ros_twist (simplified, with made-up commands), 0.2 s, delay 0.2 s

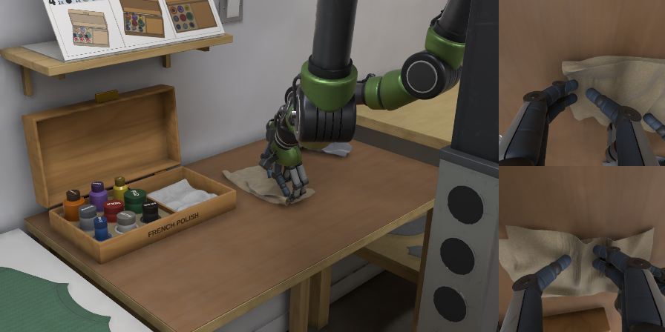R 558 -109 839, -7 13 -99, -100 -3 7, 31, tips 0 -25 145, 12 25 147, -12 23 146. L 461 -64 839, -6 -16 -99, 100 -1 -6, 11, tips 0 15 146, 12 -14 147, -12 -13 147. Base. Camera -586 964 1527, 70 -60 -39, -64 -76 1

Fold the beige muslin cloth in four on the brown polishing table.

right_twist: {linear: {x: -0.001, y: -0.001, z: 0.006}, angular: {x: -0.04, y: 0.27, z: 0.07}}
right_gripper: {position: 0.032}
right_thumb: {thumb_x: 0.000, thumb_y: -0.029, thumb_z: 0.010}
right_index: {index_x: 0.000, index_y: 0.019, index_z: 0.005}
right_middle: {middle_x: 0.000, middle_y: 0.025, middle_z: 0.010}
left_twist: {linear: {x: 0.000, y: 0.000, z: 0.000}, angular: {x: 0.00, y: 0.00, z: 0.00}}
left_gripper: {position: 0.014}
left_thumb: {thumb_x: 0.000, thumb_y: 0.000, thumb_z: 0.000}
left_index: {index_x: 0.000, index_y: 0.000, index_z: 0.000}
left_middle: {middle_x: 0.000, middle_y: 0.000, middle_z: 0.000}
cmd_vel: {linear: {x: 0.000, y: 0.000}, angular: {z: 0.00}}
